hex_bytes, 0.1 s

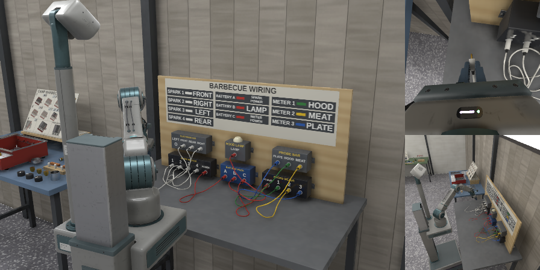R -297 676 2028, 14 89 44, 94 2 -33, 12. Camera 773, 0 27 96, 100 2 0

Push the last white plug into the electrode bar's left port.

8119147287B77F7890FFF
